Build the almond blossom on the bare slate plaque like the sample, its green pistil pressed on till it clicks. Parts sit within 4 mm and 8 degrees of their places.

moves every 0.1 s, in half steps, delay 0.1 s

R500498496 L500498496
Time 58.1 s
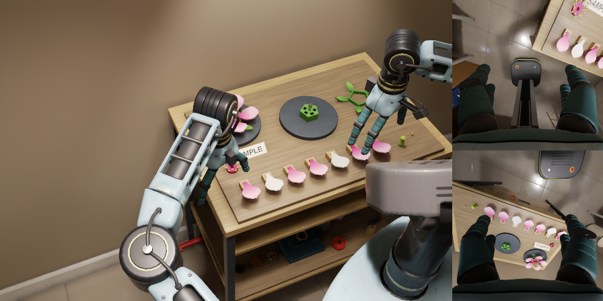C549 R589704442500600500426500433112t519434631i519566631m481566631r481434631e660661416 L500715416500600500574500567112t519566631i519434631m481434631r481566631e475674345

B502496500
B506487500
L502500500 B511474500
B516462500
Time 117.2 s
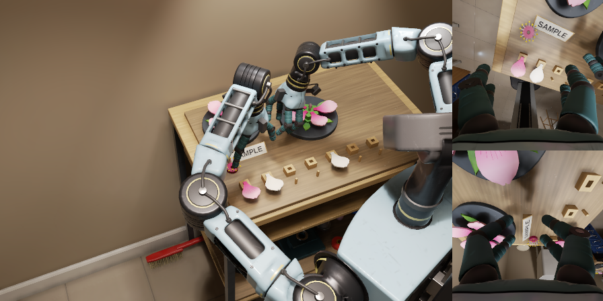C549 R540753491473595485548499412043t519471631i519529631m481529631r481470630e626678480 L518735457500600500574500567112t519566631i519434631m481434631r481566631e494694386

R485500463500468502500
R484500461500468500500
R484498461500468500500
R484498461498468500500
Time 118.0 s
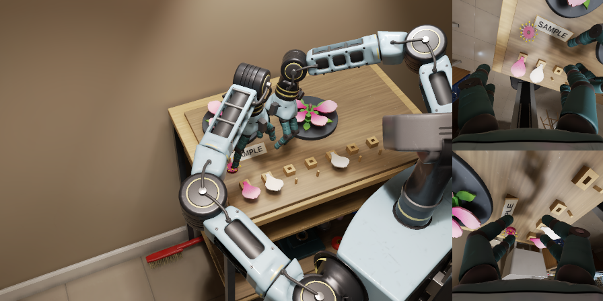C549 R536753479480595476576499435043t519471631i519529631m481529631r481470630e619679480 L518735457500600500574500567112t519566631i519434631m481434631r481566631e494694386

R485500463498472502500e476518502
R490500473500480500500e480516502
hold
R499498494500496500500
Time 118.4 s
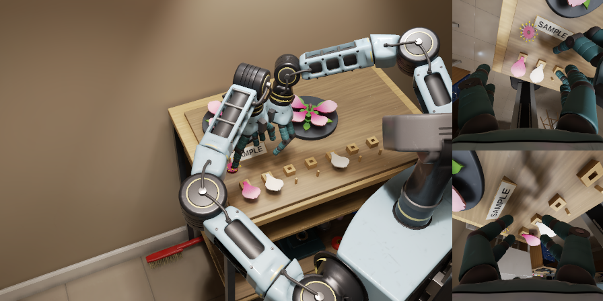C549 R533753474484595472586500449043t519471631i519529631m481529631r481470630e616681480 L518735457500600500574500567112t519566631i519434631m481434631r481566631e494694386

hold
hold
hold
L500502498
R500498498e496506498 L500506498e502508502
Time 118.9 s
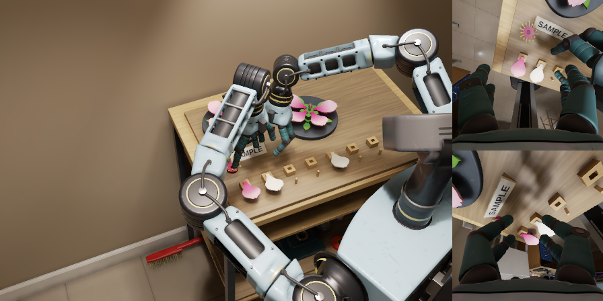C549 R533753473484595472587500450043t519471631i519529631m481529631r481470630e615681480 L518735457500600500574500567112t519566631i519434631m481434631r481566631e494694386

Re498510498 L500516496e502518502
Re500518496 L500524496e500526502
Re502524496 L500532496e500534502
Re502528496 L500538498e502542502
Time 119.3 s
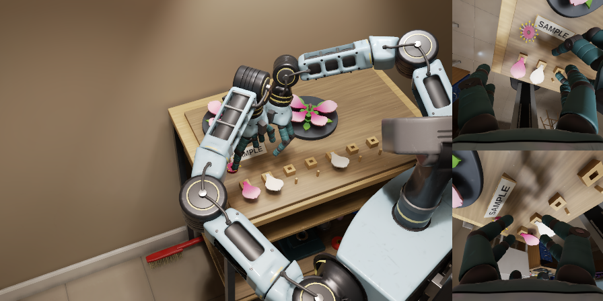C549 R533753473484595472587500450043t519471631i519529631m481529631r481470630e616684479 L518738457500600500574500567112t519566631i519434631m481434631r481566631e494698386

Re501532494 L502544498e502546502
Re501534494 L502548498e502550502
Re501534494 L502548496e502550502
Re499534494 L500544496e502548502
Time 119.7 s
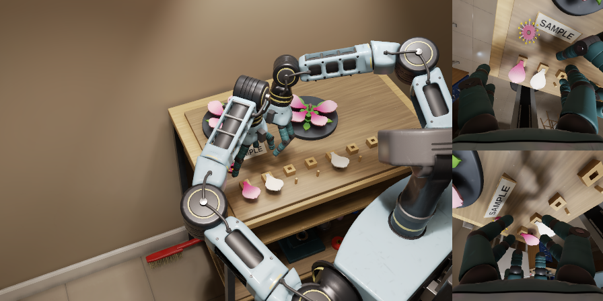C549 R533753473484595472587500450043t519471631i519529631m481529631r481470630e617689478 L518746457500600500574500567112t519566631i519434631m481434631r481566631e494706386

Re499530494 L500542496e502544502
Rm500499500e497528494 L500536498e502538502
R500498498 L502530498e502530502
L502520498e502522502
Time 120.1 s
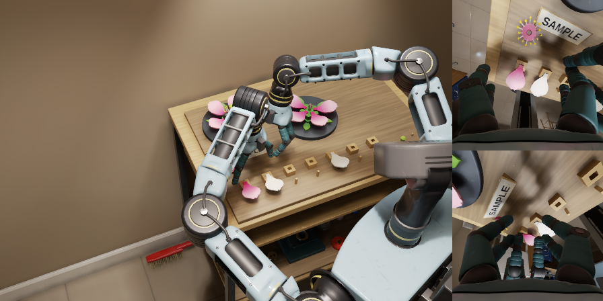C549 R533753473484595472587500450043t519471631i519529631m481531631r481469631e617693477 L518753457500600500574500567112t519566631i519434631m481434631r481565631e494713386

Rr500501500
Rr500501500
Rr500501501
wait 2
R495500484500490500500e489520507
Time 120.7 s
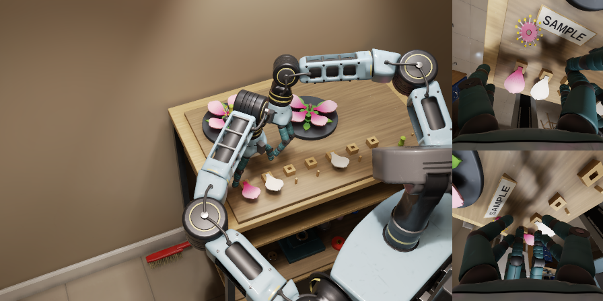C549 R533753474484595472587500450043t519471631i519529631m481530631r481469632e617694477 L518755457500600500574500567112t519566631i519434631m481434631r481566631e494714386

R490500475500480500500r500502500e481538514
R492500477500480500500e483534512
R495500486e489522507
Rr500501499
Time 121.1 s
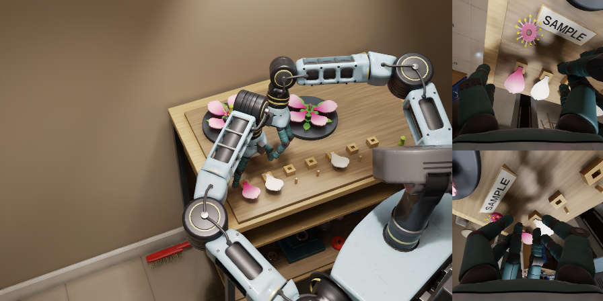C549 R532753471487595471591499458043t519471631i519529631m481530631r481470632e615699479 L518755457500600500574500567112t518566631i519434631m481434631r481565632e494714386

Rr500500499 Lr500502499
hold
hold
R499500486500492502500e492516505 Lr500503499
R499500484500490502500e492518505
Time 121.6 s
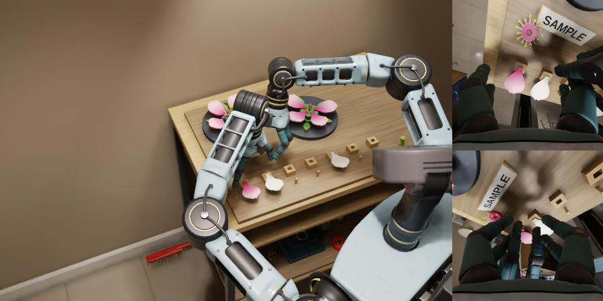C549 R531753470487595470591500459043t519471631i519529631m481531631r481470631e615700479 L518755457500600500574500567112t518566631i519434631m481434631r481565631e494714386

R499500488
Lr500499500
Lr500499500
hold
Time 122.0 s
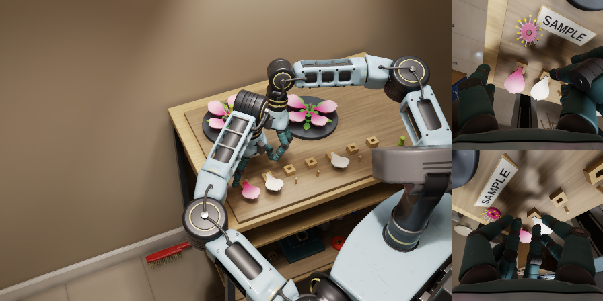C549 R531753469488595470593500463043t519471631i519529631m481530631r481470631e615701480 L518755457500600500574500567112t518566631i519434631m481434631r481566631e494714386

hold
R502500502t499488500i500512500m500511500r500489500 L500498496
R505498506 L502496496
R507498509e500492498 L501494494
R507498511t500497500e500486496 L501494490
R505498512 L497492484
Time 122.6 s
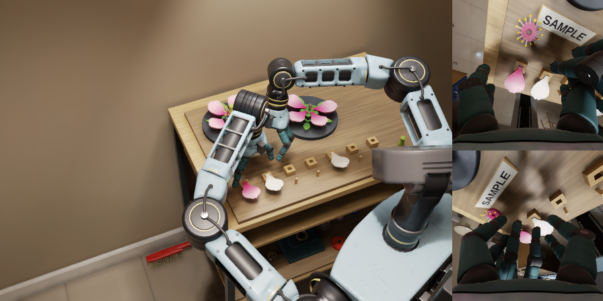C549 R532753470488594470593500463065t518459631i519540631m481540631r481460631e615700479 L518755457500600500574500567112t518566631i519434631m481434631r481566631e494714385

R505500514 L494490478
R505498516 L489484469
R508498517 L486478459
R509494515e500490496 L479470444e466478455
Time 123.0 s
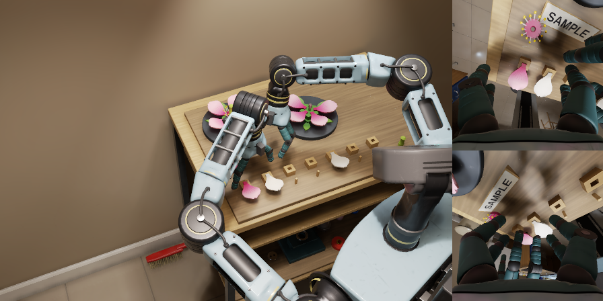C549 R533753473488594470593500463066t518459631i519541631m481541631r481460631e616700479 L517753453500600500574500567112t519566631i519434631m481434631r481566631e490713382

R507492513e499486494 L474462430e461470441
R507488509 L468450417e459458427
R505486506t500506500i500494500m500494500r500506500 L464442409e463456419
R504484504t500502500i500497500m500497500r500503500 L462438409e469456419
